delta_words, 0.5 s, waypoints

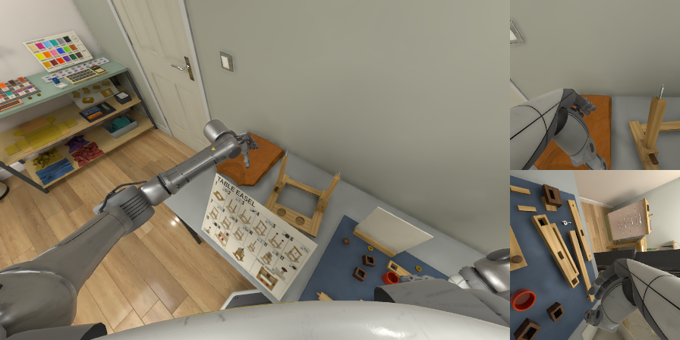R 437 643 69, -42 80 44, -41 27 -87, 27, tips 15 29 134, 25 72 135, 6 72 135, -11 43 71. L -14 610 564, 38 91 -15, -20 -8 -98, 104, tips 9 10 133, 25 -112 135, 6 -113 135, -11 -113 131. Base. Camera 825, 0 78 62, 100 0 0

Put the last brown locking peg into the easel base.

R right 71 down 20 near 21 tipnear 23 cw 24 tipright 6 open 1t500500500i500500500m500500500r500500500 L right 0 B500500500
